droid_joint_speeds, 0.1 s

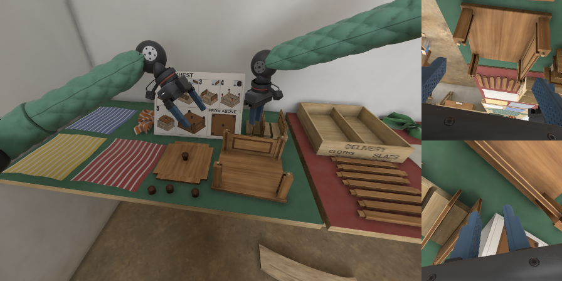R joints -46 138 40 110 116 -66 15, 735 -266 145, -1 0 -100, -55 83 0, 28. L joints 80 34 -64 108 115 -83 -43, 659 -25 224, -31 -55 -78, 88 -48 0, 110. Torso joints 529. Camera 149 -12 502, 79 -10 -60, -13 -99 0

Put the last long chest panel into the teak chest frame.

[0.01, 0.08, -0.09, -0.13, 0.07, 0.07, 0.58, 0.74, 0.00, 0.00, 0.00, 0.00, 0.00, 0.00, 0.00, 0.00, 0.000]
